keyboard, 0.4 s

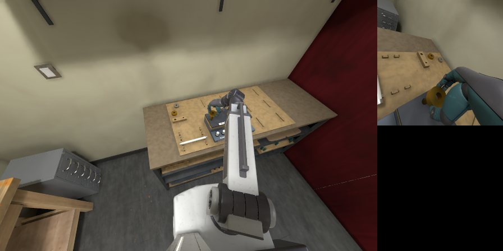R 174 661 611, 1 100 -1, -73 2 68, 42, tips 15 18 122, 23 75 123, 6 75 123, -8 28 64, -17 31 56. Base. Camera 1658, 0 80 60, 100 0 0

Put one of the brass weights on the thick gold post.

> a3 f3 s2 i1 x15
